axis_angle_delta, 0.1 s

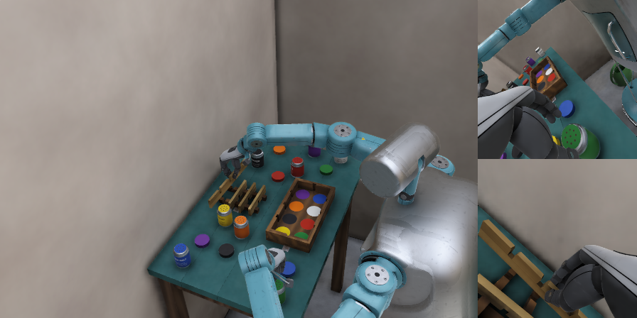R 756 -50 932, 0 0 -100, 99 14 0, 4, tips 16 38 124, 21 57 125, 4 56 125. L 372 266 947, 0 0 -100, -26 97 0, 56, tips 15 -11 124, 21 -83 126, 4 -83 125. Base. Camera -55 914 2004, 49 -61 -62, -82 -57 -8

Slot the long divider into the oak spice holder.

right position: -2.2 -0.1 4.5; rotation: 0.00 0.00 1.00 0.5; gripper: 0.0; thumb: 0.0 1.4 -0.5; index: 0.0 -0.8 -0.3; middle: 0.0 -0.6 -0.3
left position: 0.0 0.0 0.0; rotation: 0.25 -0.96 0.07 0.1; gripper: 5.7; thumb: 0.0 0.0 0.0; middle: 0.0 0.0 0.0
base: 0.0 0.0 0.0
